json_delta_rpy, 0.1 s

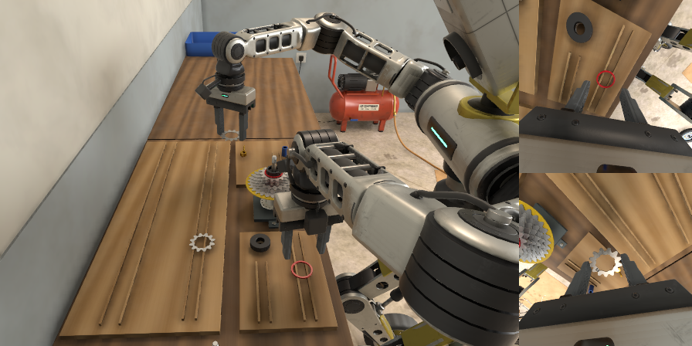R 524 -202 136, 1 0 -100, 90 -43 1, 54. L 357 131 78, 0 0 -100, -97 -25 0, 55. Base. Camera 428 584 554, 2 -82 -57, -100 -4 1

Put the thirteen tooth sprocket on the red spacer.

{"right": {"position": {"x": -12.6, "y": 15.8, "z": 10.1}, "grip": 0.41}, "left": {"position": {"x": 0.0, "y": 0.1, "z": -0.5}}}
